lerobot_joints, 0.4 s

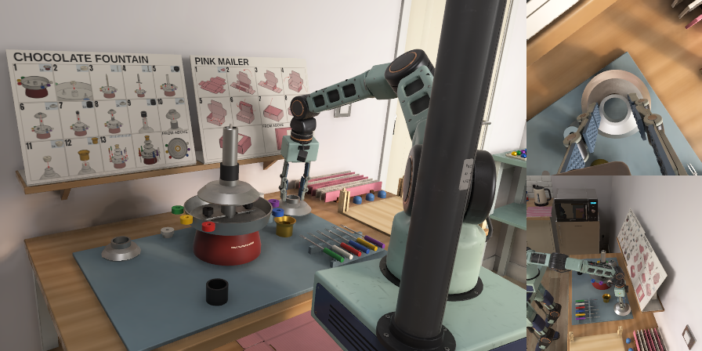R joints 37 66 52 67 -56 58 26, 701 -139 922, 20 -4 -98, -16 -99 1, 45. Torso joints 403. Base. Camera -390 497 1358, 86 -42 -29, -42 -90 5
{"j1.pos": 37.3, "j2.pos": 66.2, "j3.pos": 52.0, "j4.pos": 67.3, "j5.pos": -56.5, "j6.pos": 58.3, "j7.pos": 25.8, "grip.pos": 33, "t1.pos": 403.4, "forward.pos": 0.0, "left.pos": 0.0, "turn_left.pos": 0.0}

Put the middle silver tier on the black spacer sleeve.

{"j1.pos": 40.3, "j2.pos": 55.4, "j3.pos": 58.3, "j4.pos": 76.3, "j5.pos": -52.4, "j6.pos": 63.3, "j7.pos": 26.0, "grip.pos": 26, "t1.pos": 403.5, "forward.pos": 0.0, "left.pos": 0.0, "turn_left.pos": 0.0}
